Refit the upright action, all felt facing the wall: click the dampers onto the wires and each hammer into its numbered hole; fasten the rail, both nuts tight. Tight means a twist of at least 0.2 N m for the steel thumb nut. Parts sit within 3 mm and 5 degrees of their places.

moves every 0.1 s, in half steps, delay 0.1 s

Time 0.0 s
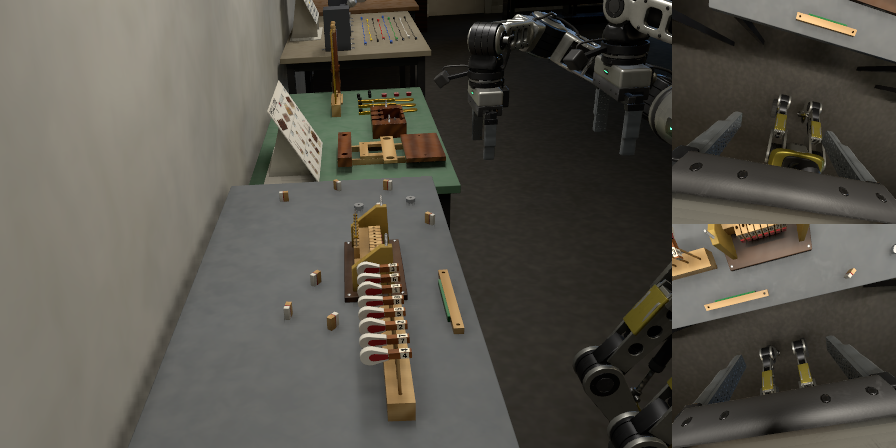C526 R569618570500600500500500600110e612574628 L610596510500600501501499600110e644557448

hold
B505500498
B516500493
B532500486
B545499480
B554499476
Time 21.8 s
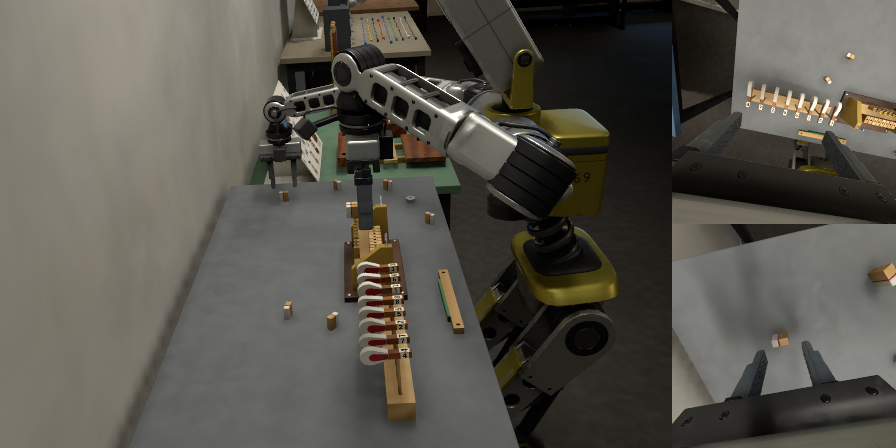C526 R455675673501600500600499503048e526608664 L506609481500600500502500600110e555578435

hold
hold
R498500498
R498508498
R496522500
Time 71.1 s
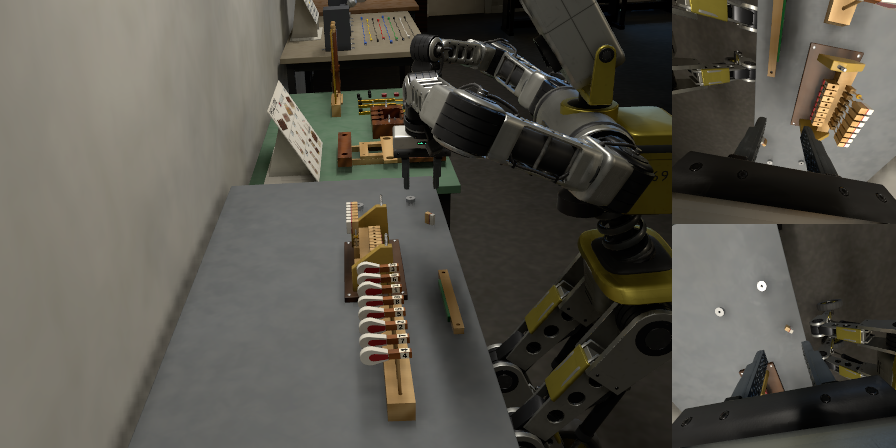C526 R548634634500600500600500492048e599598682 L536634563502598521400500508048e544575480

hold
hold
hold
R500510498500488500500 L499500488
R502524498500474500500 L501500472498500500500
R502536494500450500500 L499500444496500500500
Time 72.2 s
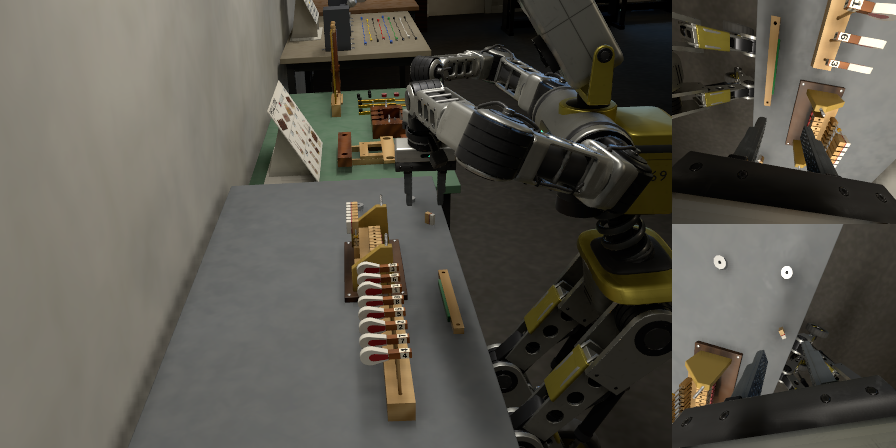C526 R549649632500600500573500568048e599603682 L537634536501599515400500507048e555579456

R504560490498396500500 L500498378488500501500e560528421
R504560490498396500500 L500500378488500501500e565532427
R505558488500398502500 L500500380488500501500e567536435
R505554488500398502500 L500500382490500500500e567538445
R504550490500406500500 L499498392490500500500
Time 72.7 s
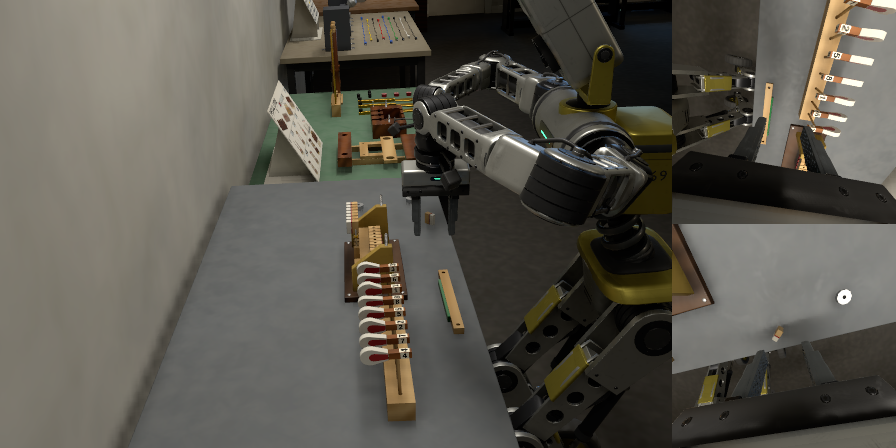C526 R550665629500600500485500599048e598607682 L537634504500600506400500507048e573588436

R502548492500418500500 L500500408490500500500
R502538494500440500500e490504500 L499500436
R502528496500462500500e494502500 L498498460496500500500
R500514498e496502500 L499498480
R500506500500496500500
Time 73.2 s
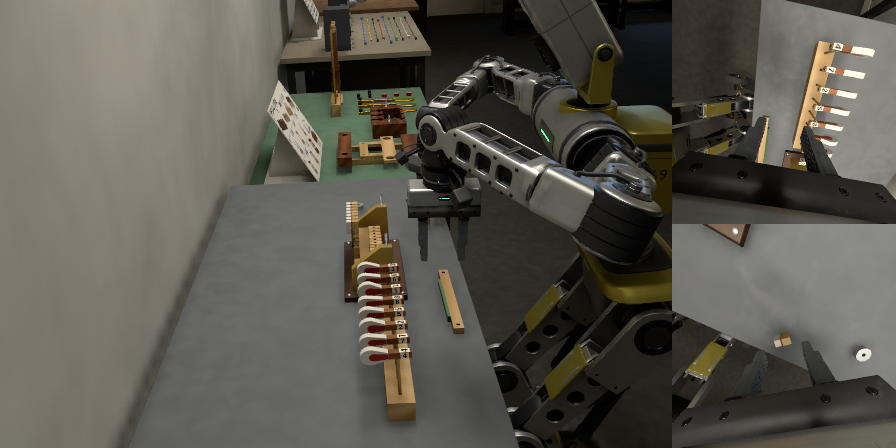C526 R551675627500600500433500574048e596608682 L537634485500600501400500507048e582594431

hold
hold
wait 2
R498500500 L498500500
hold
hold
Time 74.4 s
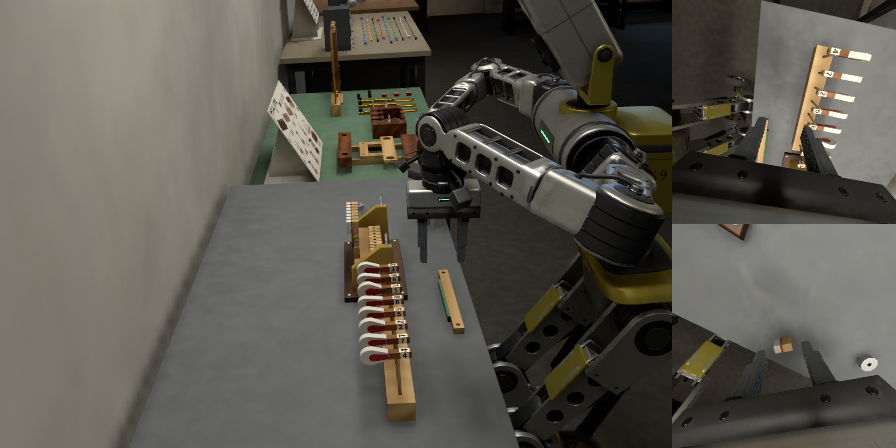C526 R551680627500600500433500574048e595610681 L537634485500600500400500507048e582594431

R500526500
R500516500
hold
hold
hold
R500500500500500500464
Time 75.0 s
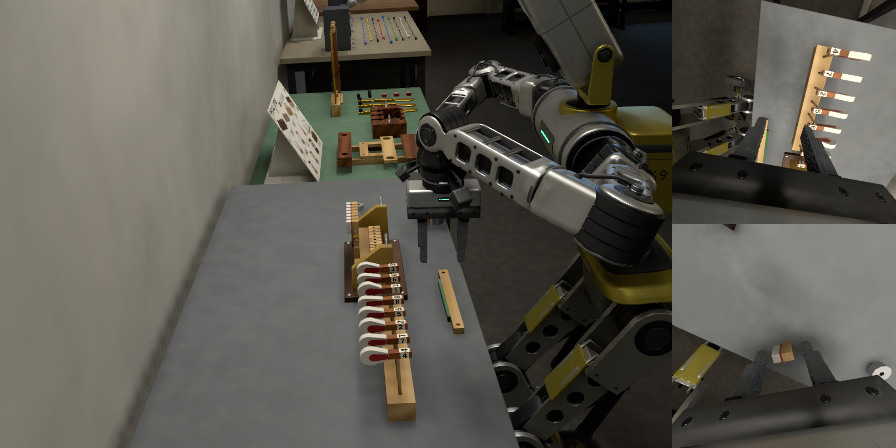C526 R551684627500600500433500575048e594611681 L537634485500600500400500507048e582594431

hold
hold
hold
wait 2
R500484500
R498468498500502500500
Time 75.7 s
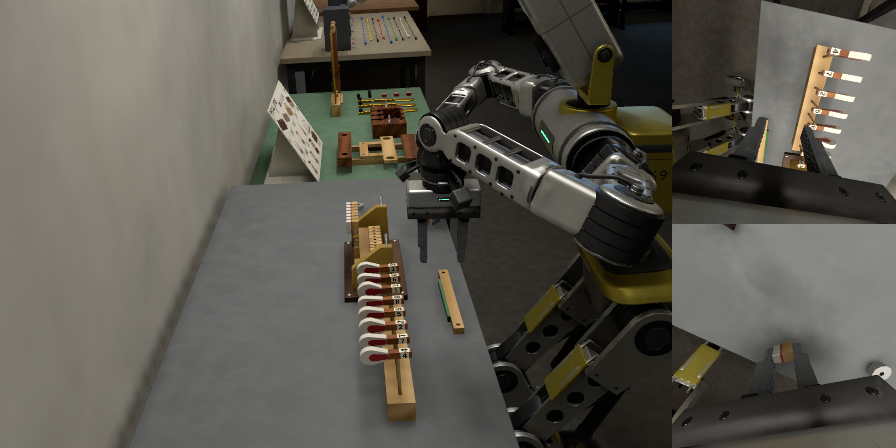C526 R551684627500600500433500575024e595611681 L537634485500600500400500507048e582594431

R491452486500512500500
R481442471500526500500e469478489 Le500500500
R464432450500546500500e441470479
R451428432500564500500
R440428417500578500500
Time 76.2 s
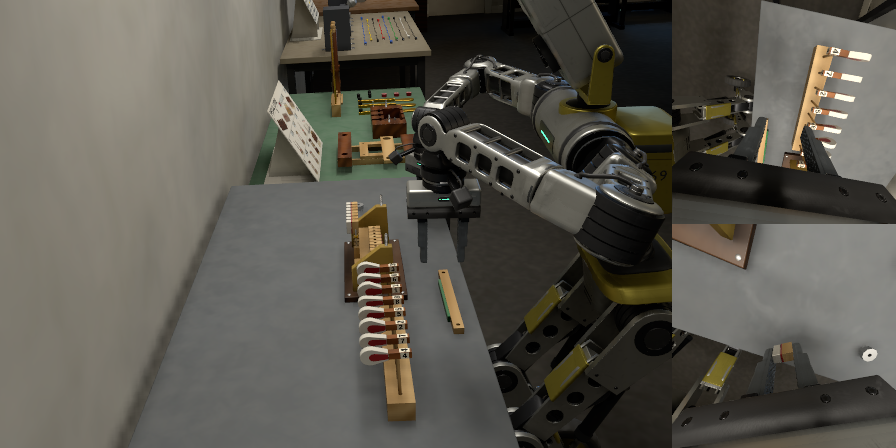C526 R545669619500600500455500589024e583604676 L537634485500600500400500507048e582594431

R436430407500586500500
R433436403500590500500e406458422
R433444403498592500500e418458416
R433454405498592502500
R431464405500590502500
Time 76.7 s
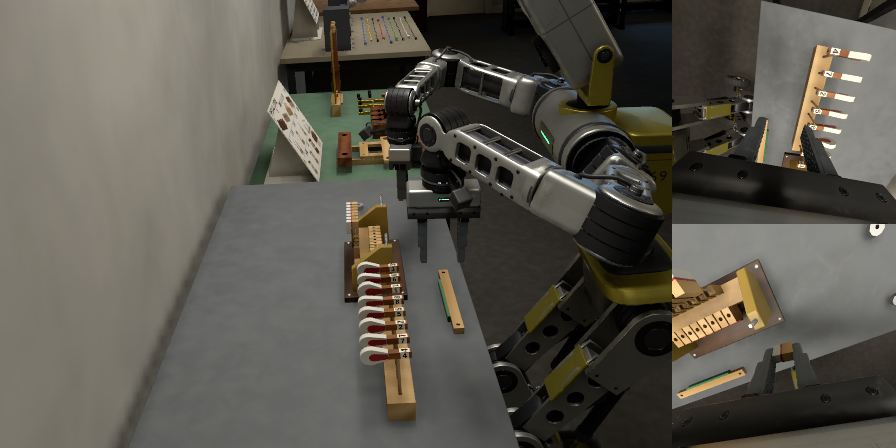C526 R527651593501600500535500594024e558594655 L537634485500600500400500507048e582594431

R431472403500590500500
R431478403498590502500
R434484407498590502500
R436488413500586502500
R444496425500572502500
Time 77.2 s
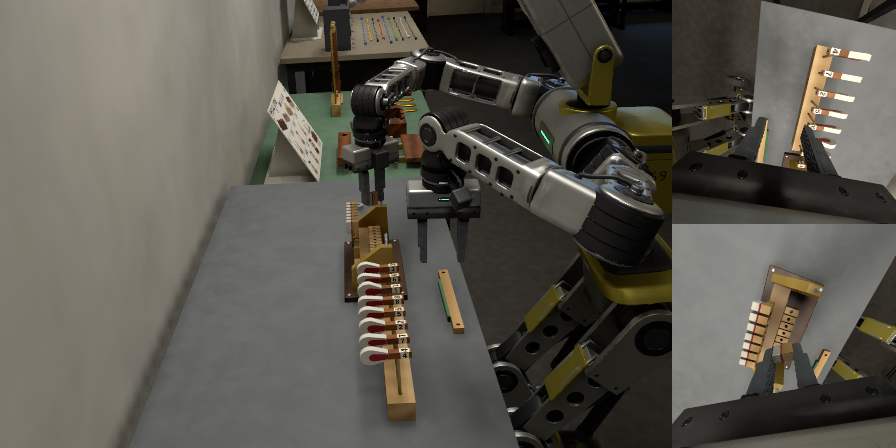C526 R509644567501600500593499536024e546590626 L537634485500600500400500507048e582594431

R455502442500556502500
R472512465500536502500 L500500502
R485522485500518502500
R492528496500508502500
R496528500
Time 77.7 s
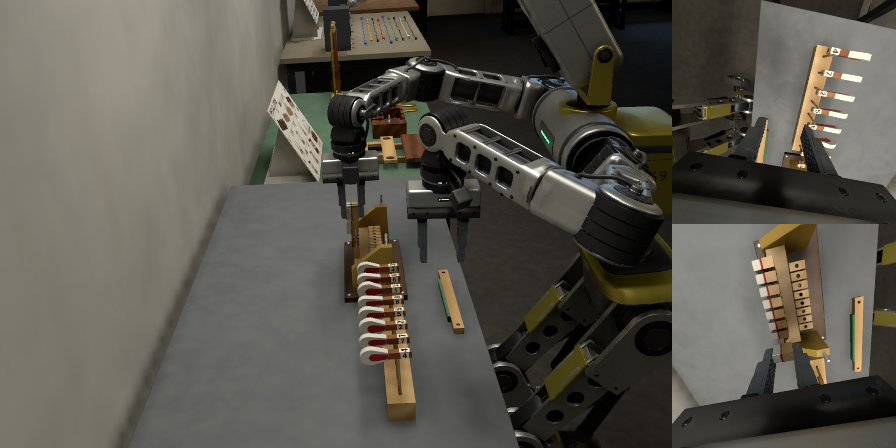C526 R501647556500600500600500499024e544593614 L537634485500600500400500507048e582594431

R500518500
hold
R500500502
hold
hold
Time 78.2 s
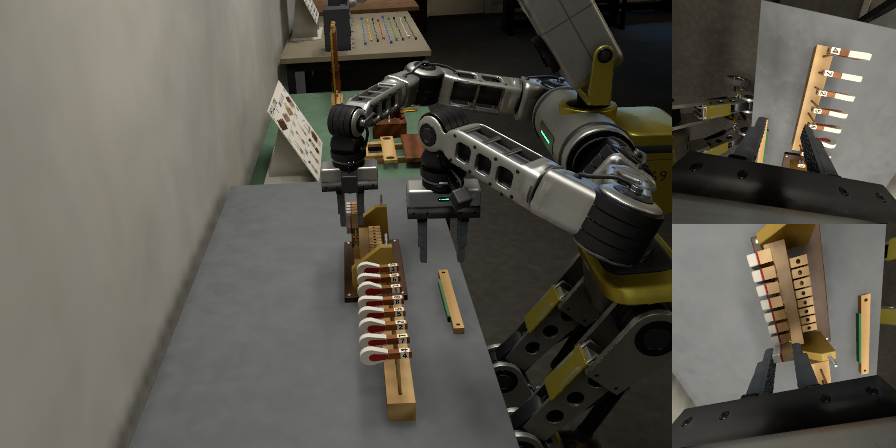C526 R501650556500600500600500499024e543594614 L537634485500600500400500507048e582594431

R500502500
R500504500
R502506500
R502506500
R500508502e502496504
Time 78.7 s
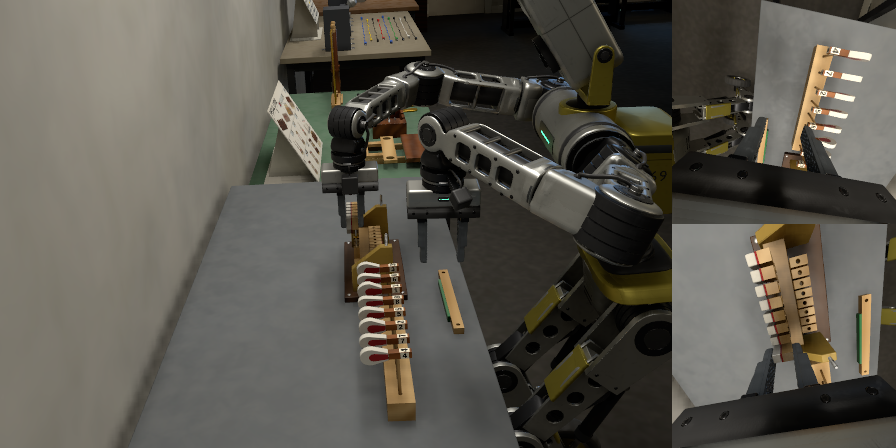C526 R501651556500600500600500499024e543594614 L537634485500600500400500507048e582594431

R498510502
R500506500
R500504500
hold
hold
R500508500
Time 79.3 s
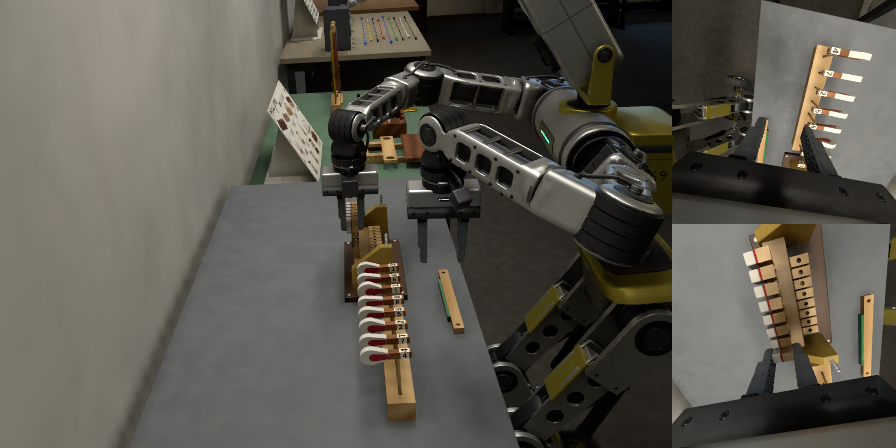C526 R501652556500600500600500499024e543594614 L537634485500600500400500507048e582594431

R500516500
R500520500
R500520500
R500518500
hold
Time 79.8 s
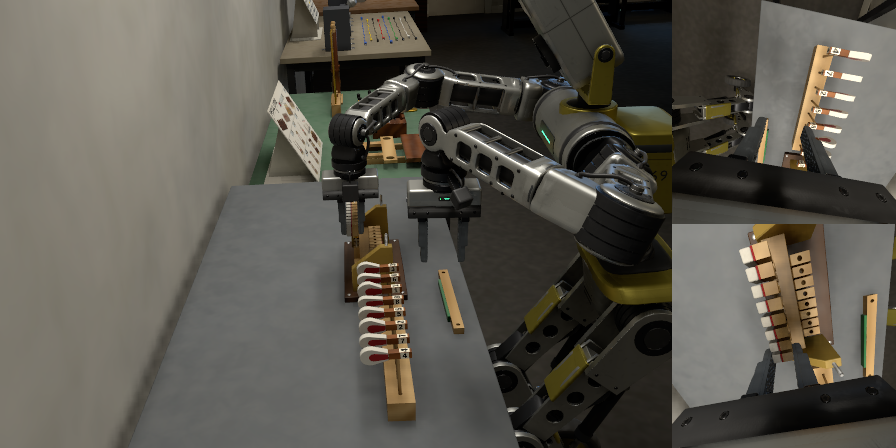C526 R501655556500600500600500498024e543595614 L537634485500600500400500507048e582594431

R500510500
R500504500
R500502500
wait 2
R500502500500500500524
hold
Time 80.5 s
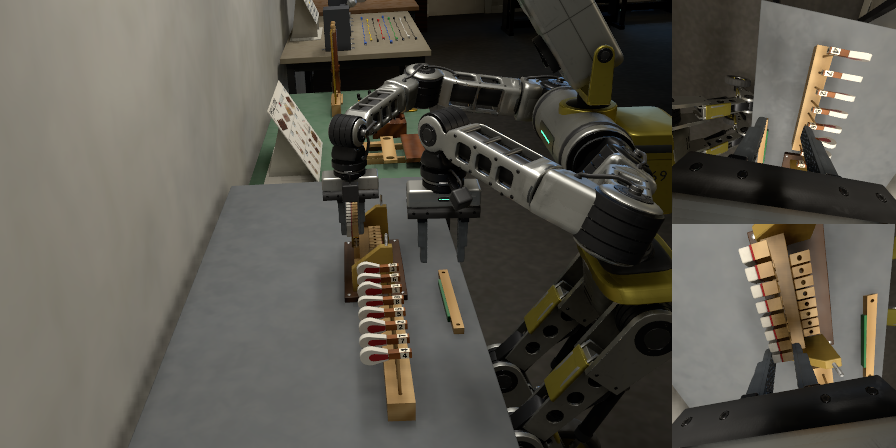C526 R501655556500600500600500498026e543595614 L537634485500600500400500507048e582594431

hold
hold
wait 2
R500484500 L490510508500500498540
R500468502 L477520519500498498540
R502458506 L456530534500496498540
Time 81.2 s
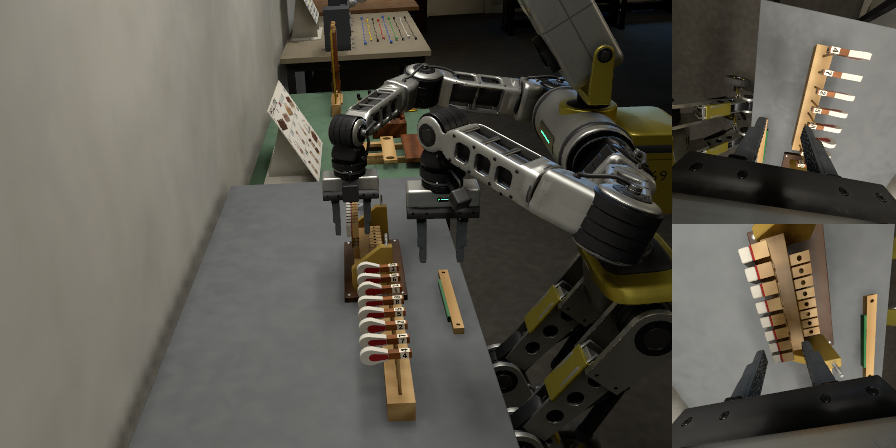C526 R501653556500600500600500499048e543594614 L535635486501600500400501507072e579593432

R509458516 L436536551500496498513
R522464537 L423540562500496498500e419478556
R533472563 L419542564500494496500e417480566
R548478588 L433542555
R559480605 L452540540500498500500
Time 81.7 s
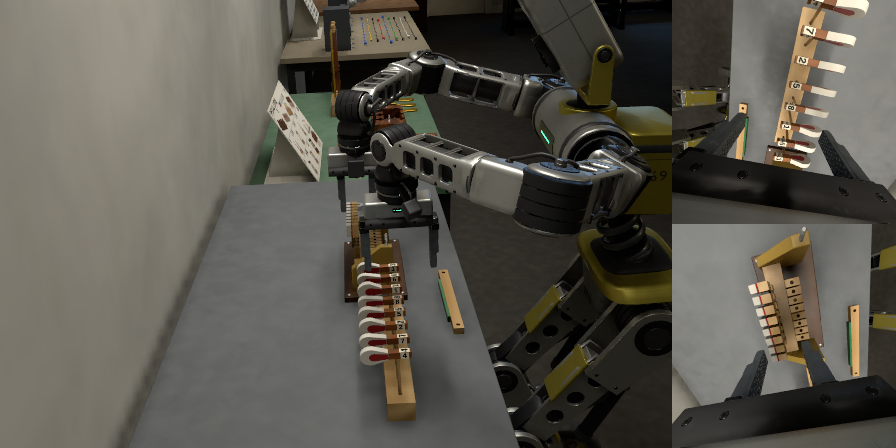C526 R507643566499600500600501498048e547588630 L517645501504600500400504503100e559589447

R563482613 L475532521
R565484615 L490522508
R565486615e573498607 L496512500
R565486615e583502600
R565488615e590510594
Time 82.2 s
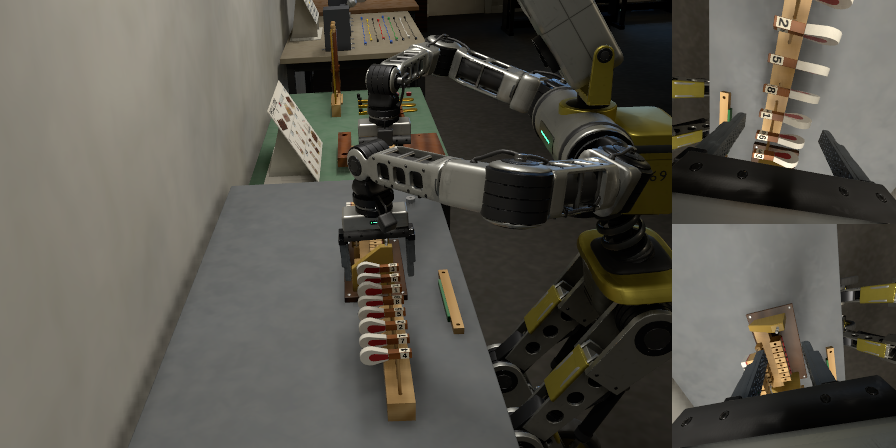C526 R524639597499600500600501499048e566587660 L512652505504600500400504502100e555591450

R563488615
R563488615
R563490615
R559490607
R552490594
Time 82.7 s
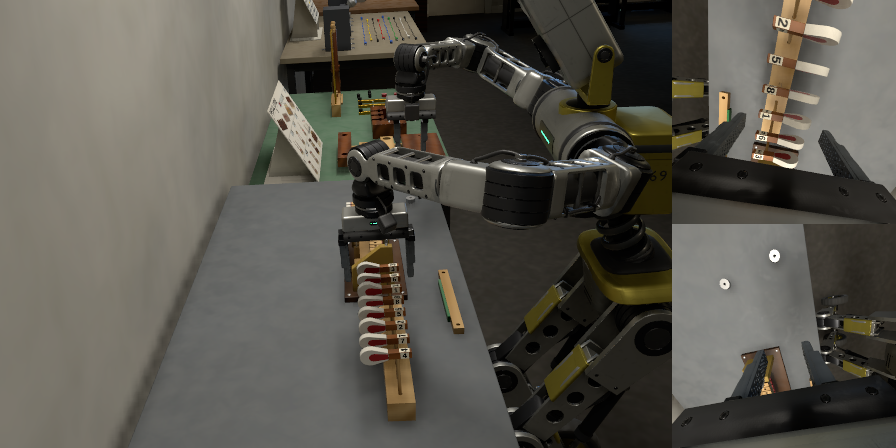C526 R541635627499600500600501498048e594595680 L512652505504600500400504502100e555590450

R537492568
R522494543
R509496520 L500500500
hold
R500500502
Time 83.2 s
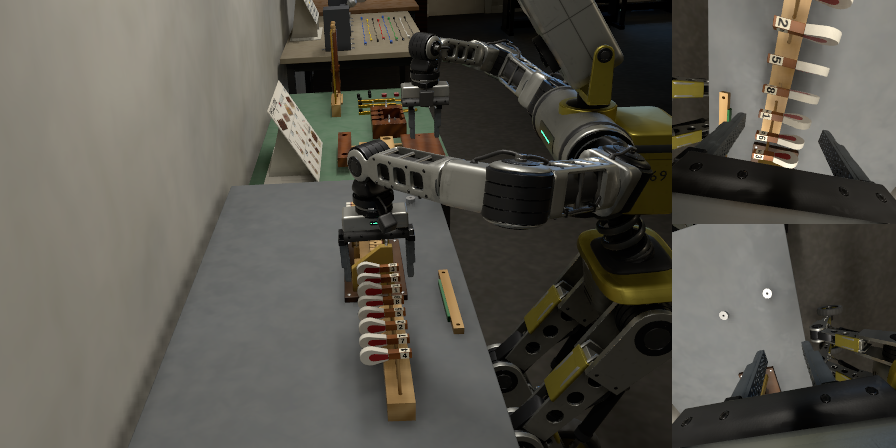C526 R548634640500600500600500499048e603599683 L512652505504600500400504502100e555590450

hold
L500502500
L500514502
L500528502500498498500
L500536500
L500534500
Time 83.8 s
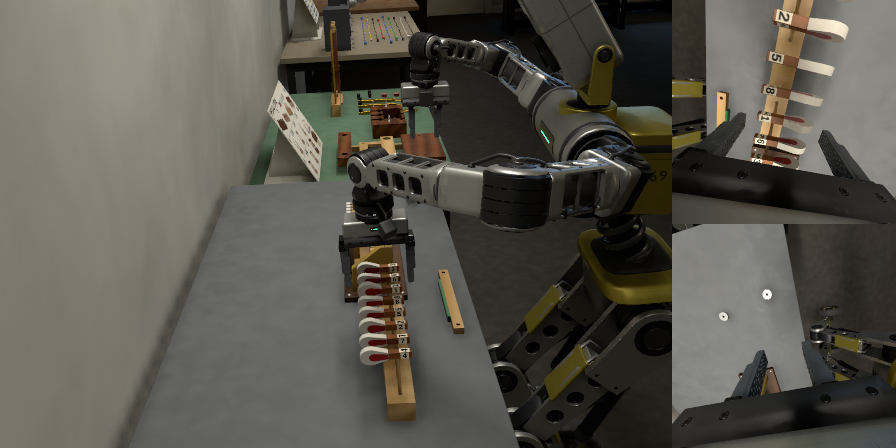C526 R548634641500600500600500498048e603599683 L512657505505600500400505501100e554592450

L500526500
L500516500
L500508500
hold
hold
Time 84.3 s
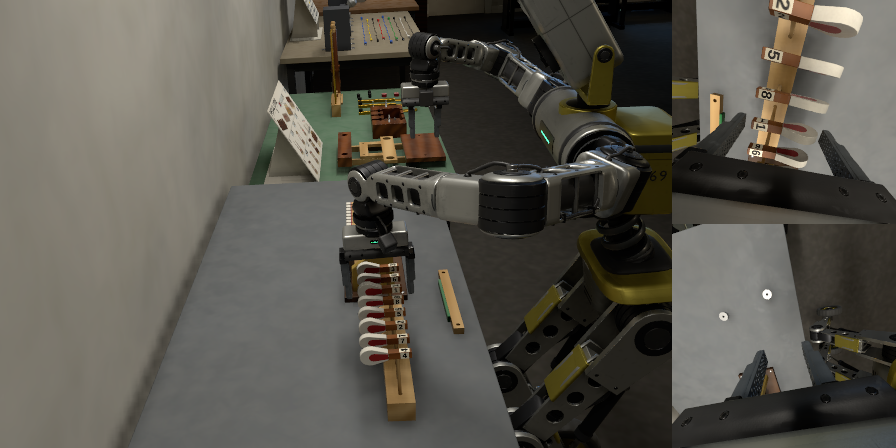C526 R548634641500600500600500498048e603599683 L512661505505600500400505501100e554594450

L500500500500500500467
hold
hold
hold
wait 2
L500480500
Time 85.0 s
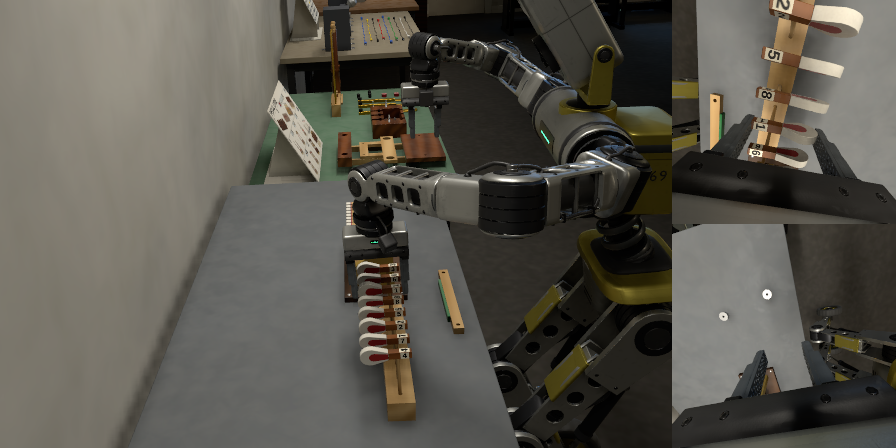C526 R548634641500600500600500498048e603599683 L512661505505600500400505501079e554594450

L500456500
L500434500
L500422500e508466504
L500412500e508462506
L498410504e506464510
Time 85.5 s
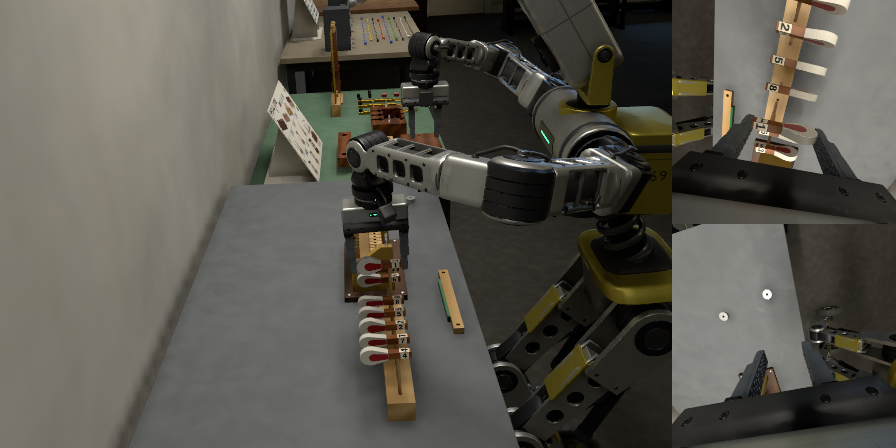C526 R548634641500600500600500498048e603599683 L512643505504600500400504501079e556587450

L499416518
L498424536500500502500
L495442564
L494462588
L493480606500500502500
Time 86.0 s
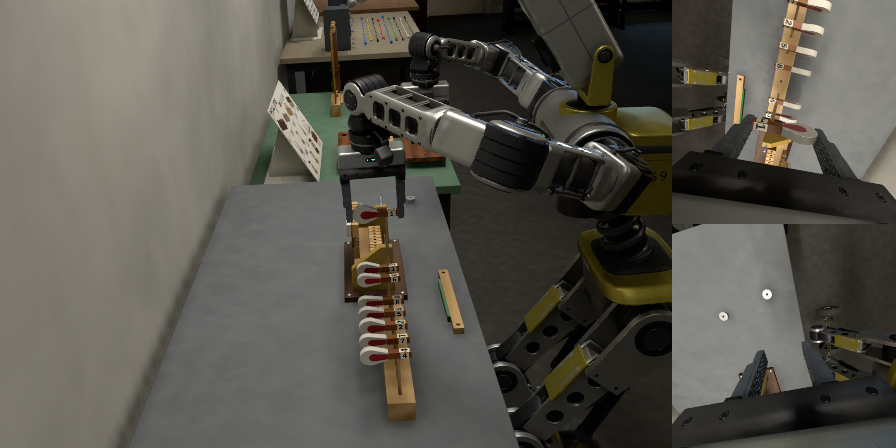C526 R548634641500600500600500498048e603599683 L511625518504600500400504501079e552578461

L491492617500500504500e462476590
L492504621500500504500e466482596
L491514617500500504500e468494596
L493528604e474506585
L494538586502500502500
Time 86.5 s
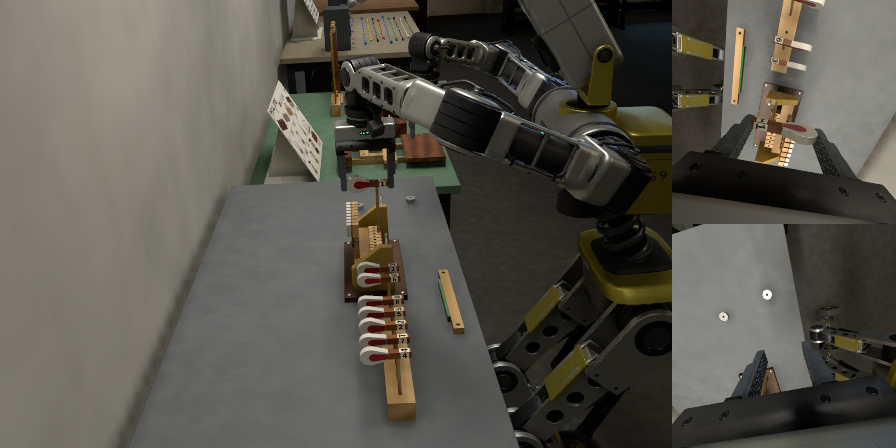C526 R548634641500600500600500498048e603599683 L509627549501600499400501501079e542575486

L495550556
L495554530502500502500
L499548512
L500538504
L500522500
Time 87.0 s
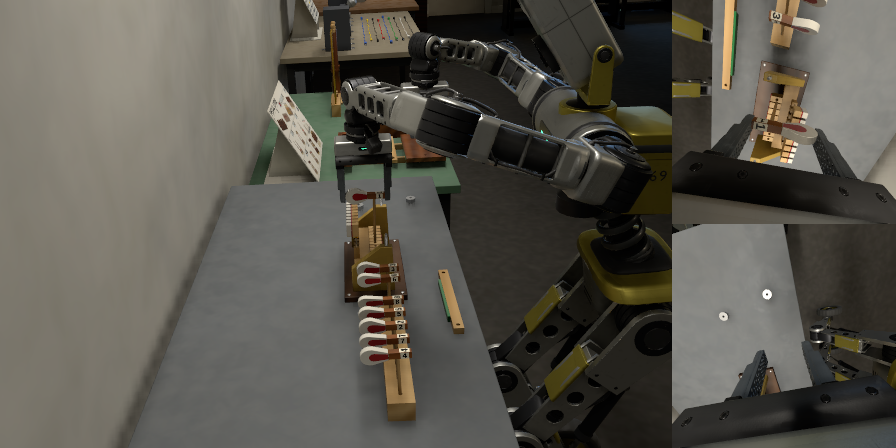C526 R548634641500600500600500498048e603599683 L508639558500600500400500501079e539581493

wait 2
L500500500
hold
L500502500
L502506500
L502512500
L500514498
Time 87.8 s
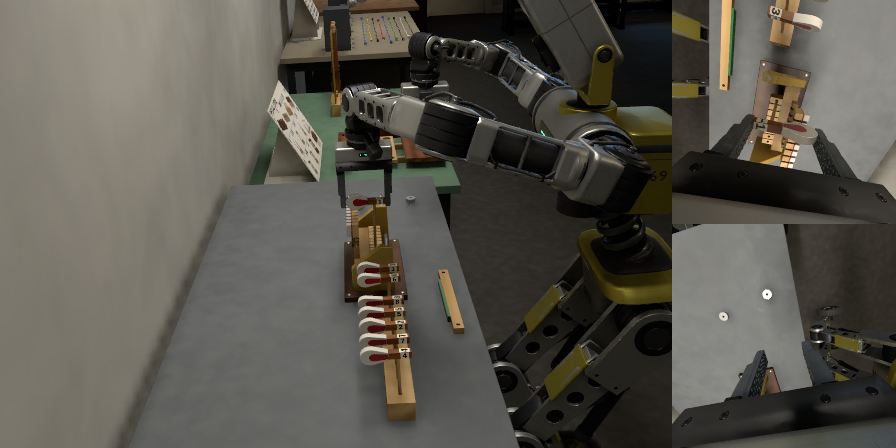C526 R548634641500600500600500498048e603599683 L509641558500600500400500501079e539582493

hold
L500508500
hold
hold
L500504498
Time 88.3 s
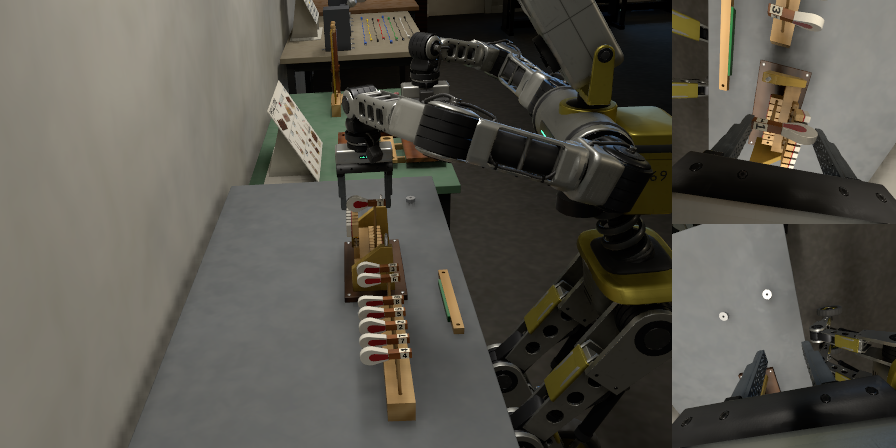C526 R549634641500600500600500498048e603599683 L508642558500600500400500501079e539582493

L500500498
L500494498
L500488500
R500500500 L500488502
hold
